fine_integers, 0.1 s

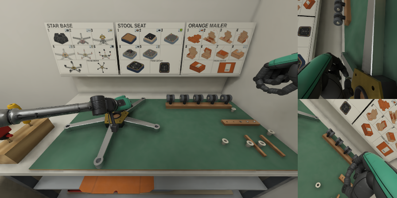R 459 -359 285, -1 0 -100, 98 20 -1, 0, tips 17 39 106, 19 50 107, 6 44 68, -10 41 60, -21 40 55. L 648 146 64, 57 27 -78, -54 83 -11, 0, tips 17 -35 106, 19 -56 107, 6 -44 67, -10 -42 60, -22 -40 54. Base. Head 0 20. Camera 192 0 434, 84 0 -54, 0 -100 0
45882,-35869,28468,-19792,-24307,14,0,1730,3859,10625,1944,5044,10658,629,4363,6805,-978,4149,6035,-2119,4025,5456,64780,14641,6418,-7450,23463,1218,25,1721,-3498,10559,1861,-5621,10737,647,-4424,6702,-971,-4159,5967,-2175,-4040,5398,0,0,0,15,3519

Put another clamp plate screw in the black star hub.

45869,-35850,28477,-19792,-24309,11,29,1722,4137,10557,1949,4966,10590,589,4380,6759,-994,4135,5966,-2154,4024,5455,64671,13753,6234,-6930,23062,1337,17,1739,-3643,10487,1860,-5428,10637,646,-4378,6664,-1059,-4170,5938,-2150,-4039,5400,1,1,0,21,3518
